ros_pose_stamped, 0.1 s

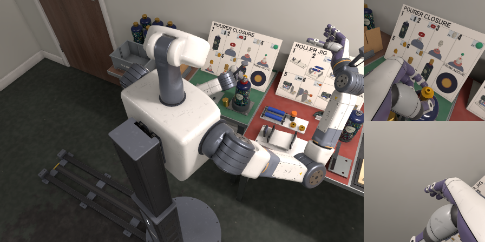R 613 -157 1393, 8 99 13, 100 -7 -5, 96, tips 15 -12 123, 21 106 124, 4 106 125, -13 107 122, -28 104 102. L 611 127 1020, 67 -28 -69, -42 -91 -3, 11, tips 15 -28 124, 15 -64 125, 6 -45 62, -10 -43 56, -22 -41 51. Base. Camera -311 -470 2012, 40 49 -78, 72 -69 -6
right_pose: {position: {x: 0.6135, y: -0.1569, z: 1.3930}, orientation: {x: -0.497, y: -0.435, z: -0.537, w: 0.524}}
right_gripper: {position: 0.0960}
right_thumb: {thumb_x: 0.0149, thumb_y: -0.0120, thumb_z: 0.1231}
right_index: {index_x: 0.0211, index_y: 0.1056, index_z: 0.1242}
right_middle: {middle_x: 0.0039, middle_y: 0.1063, middle_z: 0.1253}
right_ring: {ring_x: -0.0125, ring_y: 0.1067, ring_z: 0.1216}
right_little: {little_x: -0.0281, little_y: 0.1044, little_z: 0.1022}
left_pose: {position: {x: 0.6107, y: 0.1266, z: 1.0205}, orientation: {x: 0.897, y: -0.201, z: 0.387, w: 0.072}}
left_gripper: {position: 0.0114}
left_thumb: {thumb_x: 0.0150, thumb_y: -0.0283, thumb_z: 0.1241}
left_index: {index_x: 0.0150, index_y: -0.0642, index_z: 0.1253}
left_middle: {middle_x: 0.0065, middle_y: -0.0454, middle_z: 0.0624}
left_ring: {ring_x: -0.0104, ring_y: -0.0433, ring_z: 0.0557}
left_little: {little_x: -0.0219, little_y: -0.0414, little_z: 0.0511}
base: {forward: 0.0000, left: 0.0000, turn_left: 0.000}

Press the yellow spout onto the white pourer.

right_pose: {position: {x: 0.6142, y: -0.1569, z: 1.3925}, orientation: {x: -0.498, y: -0.435, z: -0.537, w: 0.524}}
left_pose: {position: {x: 0.6114, y: 0.1266, z: 1.0192}, orientation: {x: 0.897, y: -0.201, z: 0.386, w: 0.072}}
left_gripper: {position: 0.0155}
left_thumb: {thumb_x: 0.0148, thumb_y: -0.0260, thumb_z: 0.1241}
left_index: {index_x: 0.0153, index_y: -0.0665, index_z: 0.1252}
left_middle: {middle_x: 0.0064, middle_y: -0.0446, middle_z: 0.0632}
left_ring: {ring_x: -0.0106, ring_y: -0.0436, ring_z: 0.0554}
left_little: {little_x: -0.0212, little_y: -0.0405, little_z: 0.0519}
